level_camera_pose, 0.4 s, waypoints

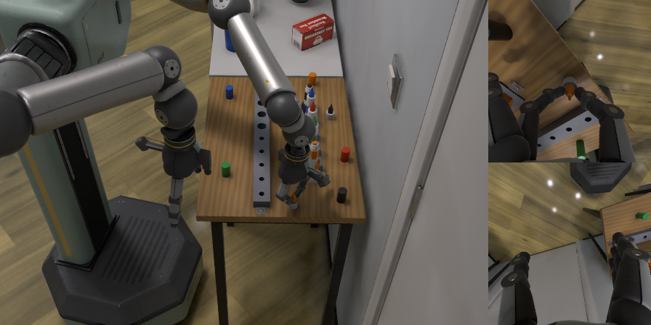R -127 895 764, 0 100 0, 25 0 97, 126, tips 0 -75 145, 23 74 147, 0 74 147, -23 74 147. L 117 1116 938, 0 100 1, -71 0 -70, 13, tips 0 16 145, 23 -102 129, 0 -14 146, -23 -102 130. Base. Camera 1156, -1 73 69, 100 1 0
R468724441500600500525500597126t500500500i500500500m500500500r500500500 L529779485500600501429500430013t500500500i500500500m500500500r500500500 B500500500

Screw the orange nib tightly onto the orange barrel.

L529778485500600501429500430000t500489495i500510508m500517493r500510508
